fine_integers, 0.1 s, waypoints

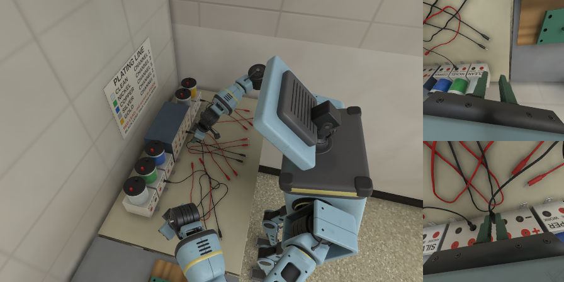R 578 -217 82, 42 2 -91, -3 100 1, 11. L 497 299 221, 40 -14 -90, 34 94 0, 26. Base. Camera 264 596 1109, 17 -62 -77, -96 -27 1
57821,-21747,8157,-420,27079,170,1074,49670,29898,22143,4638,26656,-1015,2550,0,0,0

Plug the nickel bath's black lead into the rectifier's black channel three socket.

58965,-24499,5089,-189,27080,119,0,49691,29899,22051,4515,26701,-1086,2550,23,-26,-1
